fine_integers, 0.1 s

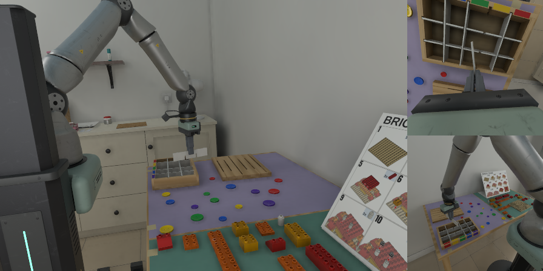R 317 -406 87, 0 0 -100, 97 22 0, 2. Base. Camera -727 -252 369, 96 -19 -21, -21 -98 -6
31718,-40550,8672,19549,24565,-31,176,0,0,0

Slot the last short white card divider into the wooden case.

32106,-37797,8672,21417,22957,-33,0,-10,0,0
